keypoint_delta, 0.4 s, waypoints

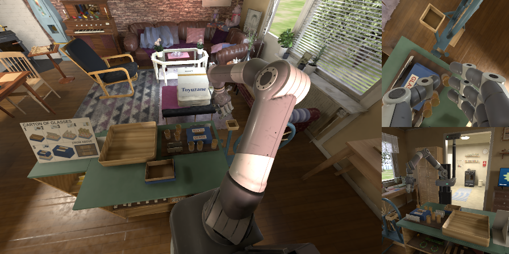R 207 623 667, 25 97 -2, 59 -17 -79, 15, tips 0 -22 175, 30 16 178, 0 16 178, -30 16 178. Base. Camera 915, 0 75 66, 100 0 0

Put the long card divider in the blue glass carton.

R435602582474503454449501452t500503501i500501500m500501500r500501500 B500500500
